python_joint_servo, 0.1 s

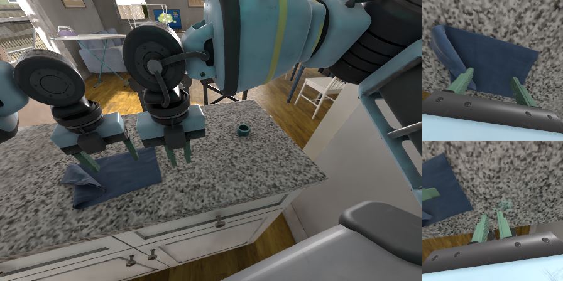R joints 148 18 -98 104 -65 84 -95, 431 -27 999, 0 1 -100, -4 -100 -1, 21. L joints 138 33 -95 100 104 -91 73, 506 133 966, 1 0 -100, 11 -99 0, 82. Torso joints 348. Camera 212 -27 1254, 69 -23 -69, -32 -95 0
right.servo_j([2.585, 0.321, -1.717, 1.820, -1.134, 1.471, -1.659])
right.gripper.move(0.021)
left.servo_j([2.402, 0.568, -1.664, 1.751, 1.816, -1.586, 1.280])
left.gripper.move(0.082)
torso.move(0.348)

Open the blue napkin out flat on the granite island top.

left.servo_j([2.430, 0.624, -1.659, 1.810, 1.836, -1.600, 1.439])
left.gripper.move(0.075)
